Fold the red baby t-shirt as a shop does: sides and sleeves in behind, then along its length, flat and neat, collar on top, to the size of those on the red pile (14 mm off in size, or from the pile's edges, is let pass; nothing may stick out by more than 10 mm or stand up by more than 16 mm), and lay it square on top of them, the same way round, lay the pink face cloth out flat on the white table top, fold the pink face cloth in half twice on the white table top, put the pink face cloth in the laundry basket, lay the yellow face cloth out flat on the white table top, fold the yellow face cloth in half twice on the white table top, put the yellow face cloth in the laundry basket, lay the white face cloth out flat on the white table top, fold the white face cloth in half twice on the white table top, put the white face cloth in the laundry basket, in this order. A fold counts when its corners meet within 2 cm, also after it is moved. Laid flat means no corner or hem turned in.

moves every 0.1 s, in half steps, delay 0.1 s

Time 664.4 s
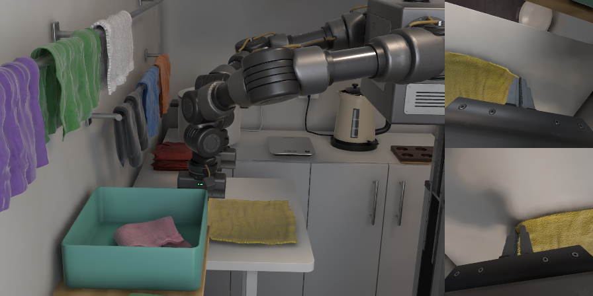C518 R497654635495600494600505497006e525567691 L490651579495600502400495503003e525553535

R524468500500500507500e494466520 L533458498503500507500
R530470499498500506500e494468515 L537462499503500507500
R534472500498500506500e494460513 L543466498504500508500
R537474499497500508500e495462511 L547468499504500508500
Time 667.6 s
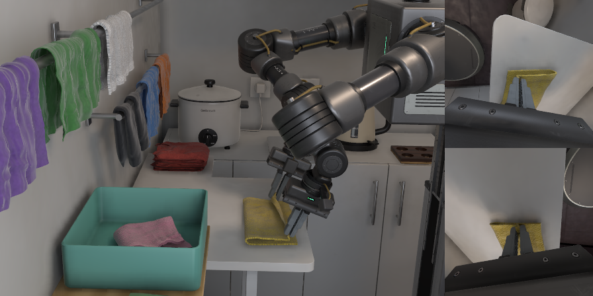C518 R538657634462592489593537497007e526562679 L542656577464592513407463503003e539572514

R500500500
hold
hold
R500504500499500497500 L502504501499500497500
R500506500500500493500 L504508501502500494500
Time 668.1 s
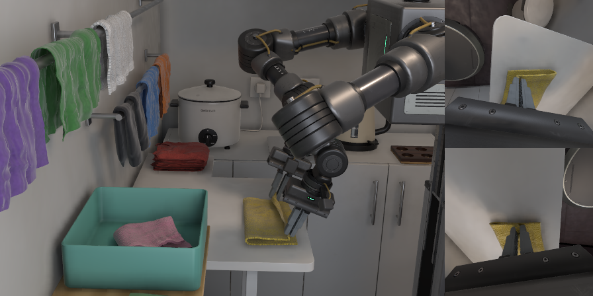C518 R538656634463592489593537497007e526562679 L542656577464592513407463503003e539571514

R502508501500502490500 L506512502501502491500
R503508499498502489505 L506512499500502490506
R504506501500500486500 L506508499497500486500
R506502502501500481509 L506504499498500482512
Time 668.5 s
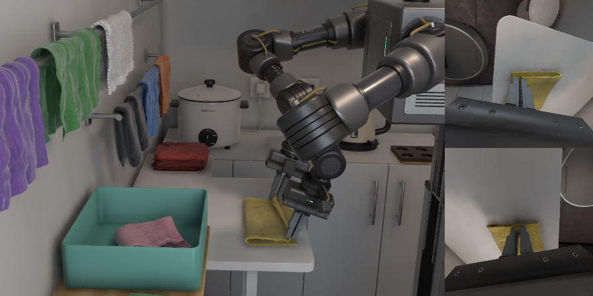C518 R538658634469594489595531496011e525563683 L543658576469594513405469503007e541572511

R507500500502500480500 L506500502498500479500
R507500500502500480500 L507500500496498481500e484478513
R506500499503500482500 L504500501496498485500
R503498499504502488500 L503500499496500488500
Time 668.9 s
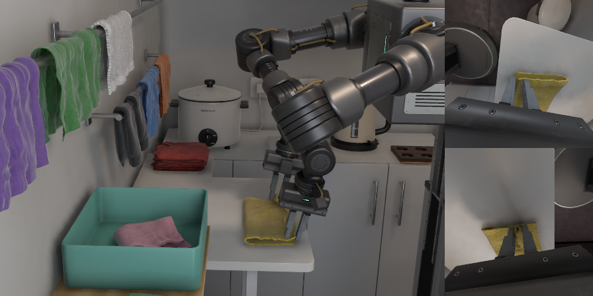C518 R540658634482598490598518497016e525563688 L544658577482598511402481503015e539569513

R500500500 L500500500496500492500
hold
R500500500
hold
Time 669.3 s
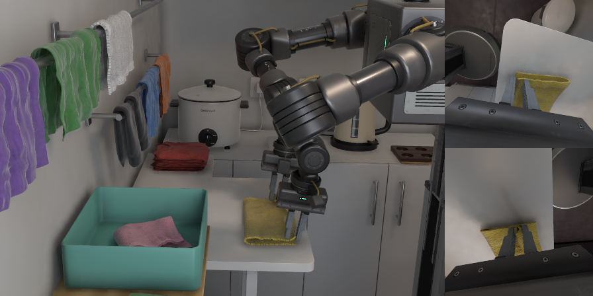C518 R540658634485599492599514496016e525563688 L544658576486599509401486503015e537567515

hold
hold
hold
L502500501
L501500503
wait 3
R510500500501500496500 L506500499499500497500
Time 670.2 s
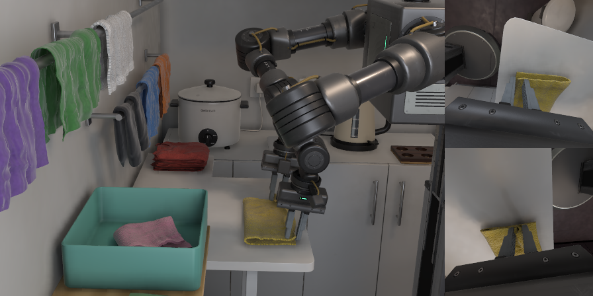C518 R540658634485599492599514496016e525563688 L544658577486599509401486503015e536567516

R519498501501498491500 L508498498498500492500
R524498500502498487500 L511498498498500489500
R524498500504498488500e499494494 L510498500497500491500
R527498499501500491500 L510500500497500491500
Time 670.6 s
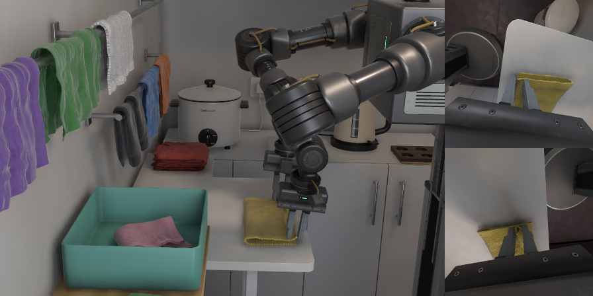C518 R543658634490599493600510497016e525563688 L546658577490599509401490503015e536566516

R527498499500500493500 L508500498
R527500499 L508500498499500494500
R524502500501500496500 L510500500499500494500
R517506500502500494500 L506504499498500492500
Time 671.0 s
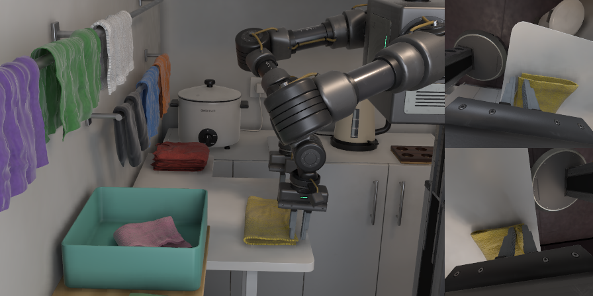C518 R548658634495600493600504497016e525563687 L548658576495600507400495503015e535566517

R509504501502500490500 L503502499496500492500
R501482506497500493500 L500480500499500494500
R499456512492500497500 L500454500
R500438514487500501500 L499438497
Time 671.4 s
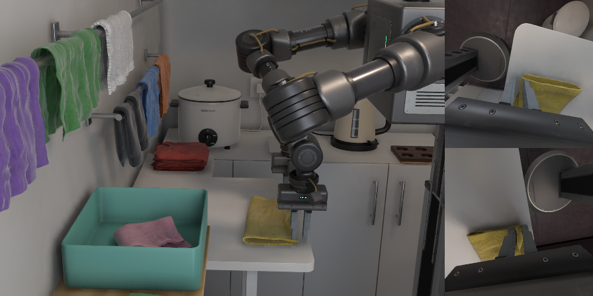C518 R550658634500600494600499497016e525563688 L548658576500600506400500503015e534565518

R504438512487500501500 L502438497503500499500e497446491
R502458508 L499458497
hold
hold
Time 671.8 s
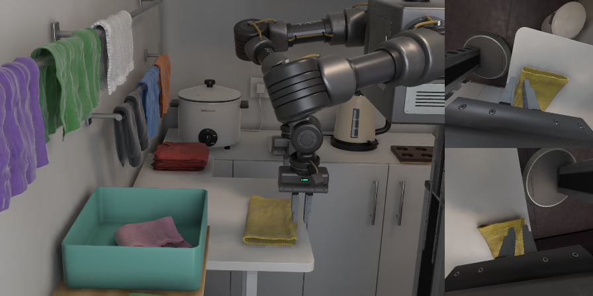C518 R550647637500599486600500498016e523556696 L548646576500600507400500503015e534556516

hold
L502500501
hold
hold
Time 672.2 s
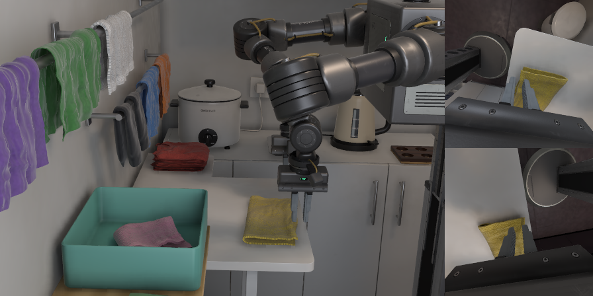C518 R550646637500599486600500498016e523556696 L548646576500600508400500503015e534555516

hold
hold
hold
hold
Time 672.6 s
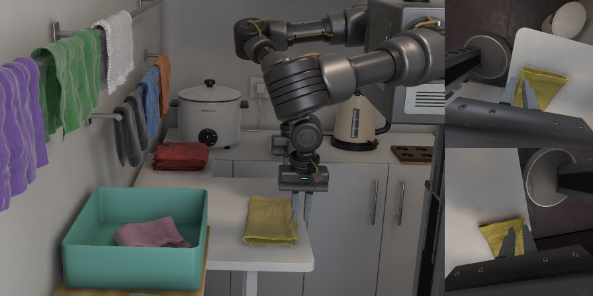C518 R550646637500599486600500498016e523556696 L548646576500600508400500503015e534555516

hold
hold
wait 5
R495498494498500499508 L495496489503514502504
R489498488497502501515 L490494479508528506508
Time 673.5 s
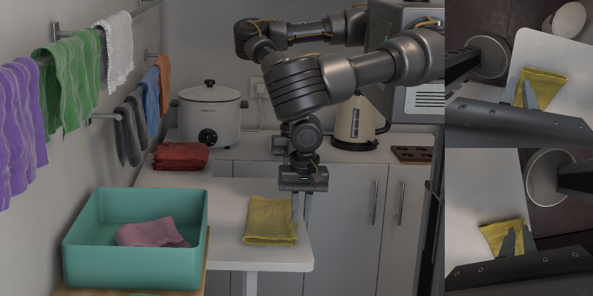C518 R550646637500599486600500498016e523556696 L548646576500600508400500503015e534555516

R487500484496502499500 L486492471511536508500
R488500482497502501521 L487492469511538508505
R487500484497500501500 L488490472511538508500
R487500484496500502508 L488490475511538508504
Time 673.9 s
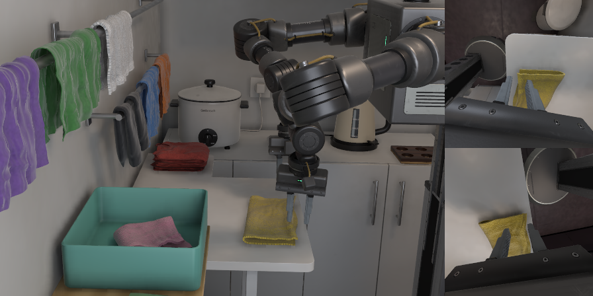C518 R548646634500599484600499496037e523556696 L546645571498599514403495524028e542555505

R486500485494502501500 L488492475511538508500
R487500484496502499507e499496497 L487492474511538508504
R487498484 L489492473511538508500
R485498483497500501507 L488490472513538506504
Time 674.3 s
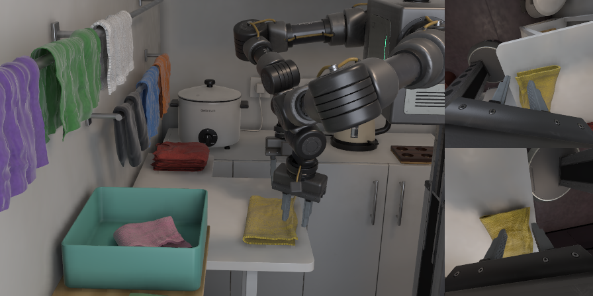C518 R545646631500598482600500496052e523557696 L544643566498598522413488547036e553555494

R485500483 L491490472513538506500
R487502484494502501500 L488492472511536508504
R487504486 L488500475512534511500
R491508489 L485506475514532515504
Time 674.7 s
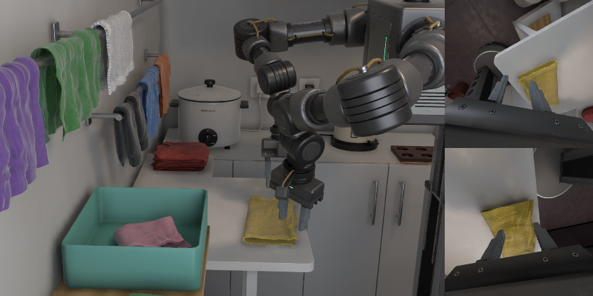C518 R542646627499598480600500495059e523556695 L542642560500595530428479566044e563553486

R492512487 L487512474516530516500
R492512487 L485512473516530516505
R492512487497500501500 L487512474516528516500e537498482
R491512489 L485512475516528516504
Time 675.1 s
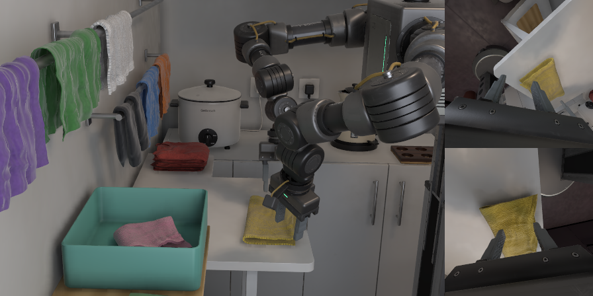C518 R541648625499598479600500495059e524558694 L539643555498592540446466577053e572554481

R492514490497502501500 L485512475516528516500
R491512489 L485512475516530516504
R492512487 L487510474515530517500
R490512486 L487510474515530517504
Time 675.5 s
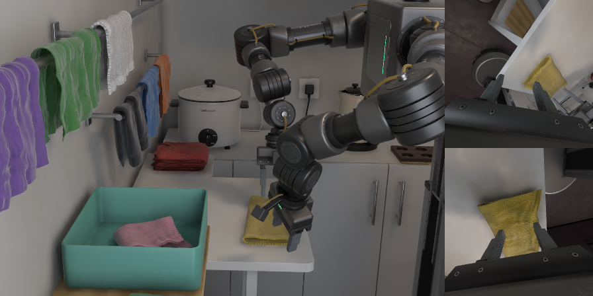C518 R539651623499597477600500494059e524561693 L536646550498587550466453581061e577554479

R492512487498500499500 L488512475516528516500
R491512489497502501500 L488512475516528516505
R491512489 L488510475516528516500
R492512490 L487510476514528515500
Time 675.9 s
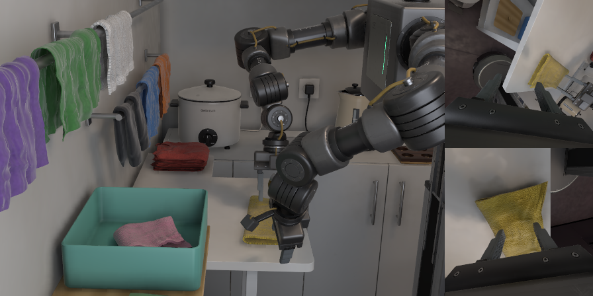C518 R537653620499597477600500494059e525563692 L534648545499581559487441580070e579556478

R496508492 L491506484510518510500
hold
L501500498
R502498501498500499500
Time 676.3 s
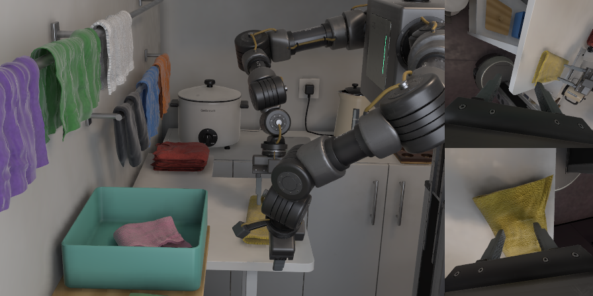C518 R536655618498597476600500493059e525564690 L532649542501576565502435576070e578557479

L502500501
hold
R500502500
R500508500
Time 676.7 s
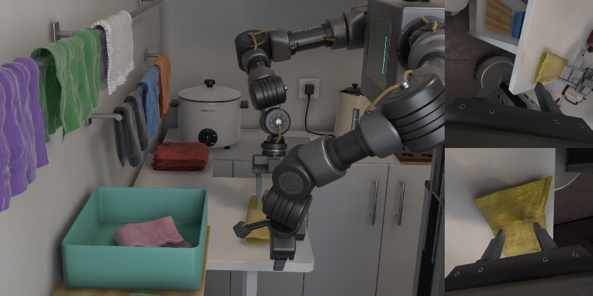C518 R536655619499597476600499493059e525564691 L532649542501576565502435576070e578557479

R500512500
R500512500
R500512500
R500512500
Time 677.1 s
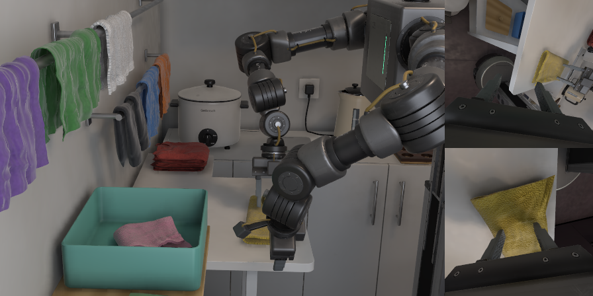C518 R536657618499597476600499493059e525566691 L532649542501576565502435576070e578557479

R500512500
R499512502
R499512502
R499512502
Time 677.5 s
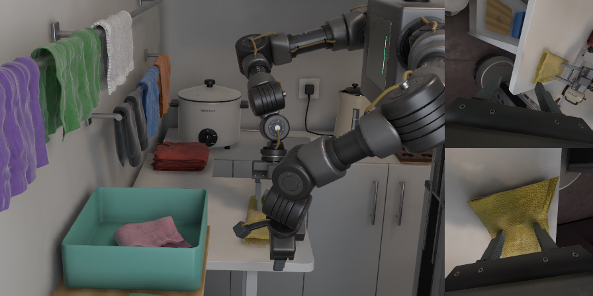C518 R536659618499597476600499493059e526567691 L532649542501576565502435576070e578557479

R500498500
hold
hold
hold
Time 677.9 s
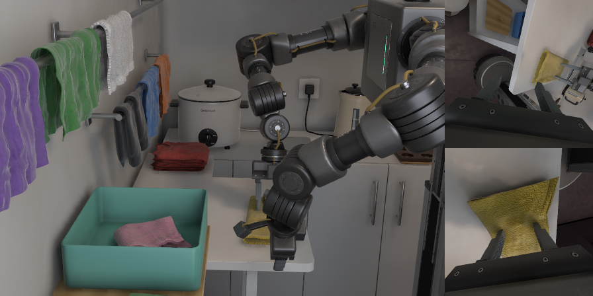C518 R536659618499597476600499493059e526567691 L532649542501576565502435576070e578557479

hold
hold
R499502502
R501502503499498502500
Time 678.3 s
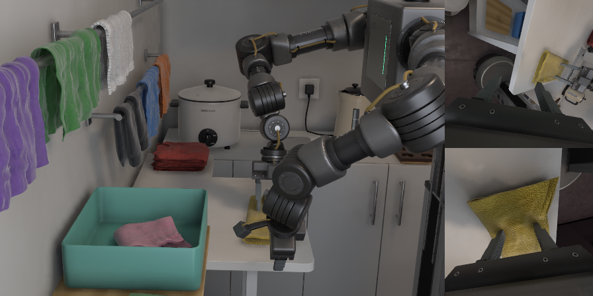C518 R536659618499597476600499493059e526567691 L532649542501576565502435576070e578557479

R500502500
R499502494
R496502488
R495502482
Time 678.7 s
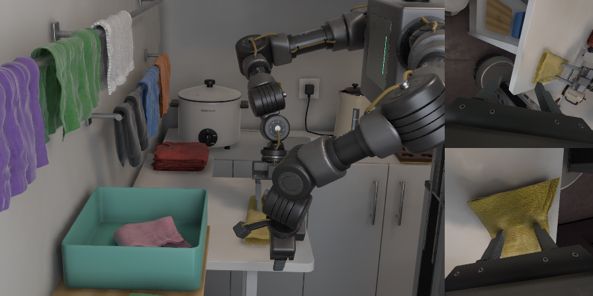C518 R536659618498597475600500494059e526568691 L532649542501576565502435576070e578557479

R493502478502498501500
R493502475
R492502473
R492502470
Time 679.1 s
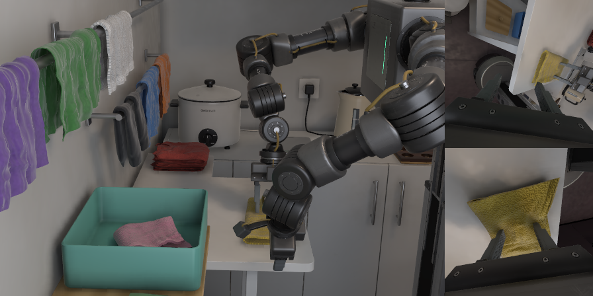C518 R535659615498597476600501495059e526567687 L532649542501576565502435576070e578557479

R492502470498498499500
R490502469
R490502469
R492502465500498500500
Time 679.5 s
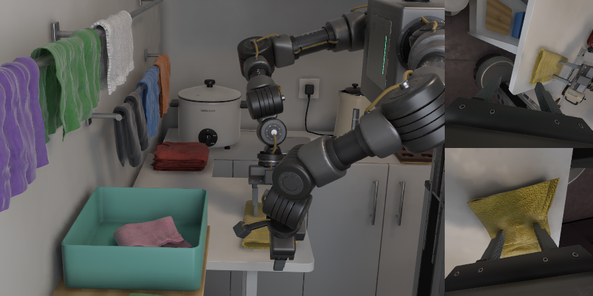C518 R533659609499597476600500496059e527568682 L532649542501576565502435576070e578557479

R491502467
R491502467499498502500
R491502467
R493502468500498500500
